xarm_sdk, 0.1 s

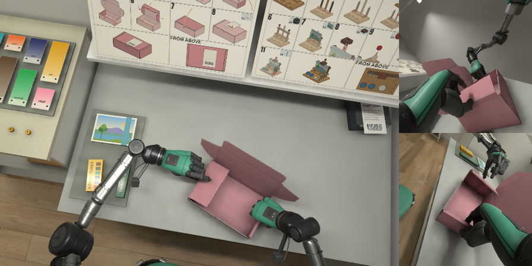R 515 -105 847, 0 -5 -100, 19 98 -5, 0, tips 15 38 122, 16 56 123, 7 45 63, -10 43 56, -22 41 51. L 551 118 904, 6 -73 -68, -5 68 -73, 17, tips 17 -29 122, 15 -79 125, 6 -44 74, -10 -40 66, -21 -39 60. Base. Camera 369 44 2018, 27 12 -95, 40 -92 0
right.set_servo_cartesian([514.7, -105.1, 847.4, -177.1, 0.7, 169.2])
right.set_gripper_position(0)
right.move_thumb(15.3, 38.1, 122.3)
right.move_index(16.4, 55.7, 123.3)
right.move_middle(6.5, 44.8, 62.8)
right.move_ring(-9.8, 43.0, 56.1)
right.move_little(-21.8, 41.3, 50.8)
left.set_servo_cartesian([550.7, 118.2, 903.9, -133.0, 0.4, -175.4])
left.set_gripper_position(151)
left.move_thumb(17.4, -29.4, 121.9)
left.move_index(15.1, -79.1, 125.4)
left.move_middle(6.5, -43.8, 74.3)
left.move_ring(-9.7, -40.2, 66.3)
left.move_little(-21.2, -39.2, 59.9)
base.move(0.0, 0.0, 0.0)

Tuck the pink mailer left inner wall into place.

right.set_servo_cartesian([514.6, -105.9, 837.2, -176.8, 0.1, 169.3])
right.move_thumb(20.3, 70.4, 105.0)
right.move_index(22.9, 24.4, 104.6)
right.move_middle(6.5, 44.8, 63.4)
right.move_ring(-9.9, 43.4, 56.5)
right.move_little(-21.5, 41.3, 50.7)
left.set_servo_cartesian([550.8, 110.0, 889.9, -137.6, 0.0, -177.2])
left.set_gripper_position(347)
left.move_thumb(12.3, -6.0, 123.9)
left.move_index(15.0, -78.9, 125.4)
left.move_middle(6.4, -43.9, 74.6)
left.move_ring(-9.8, -40.4, 66.1)
left.move_little(-20.6, -39.2, 59.5)
base.move(0.1, 0.2, 0.0)
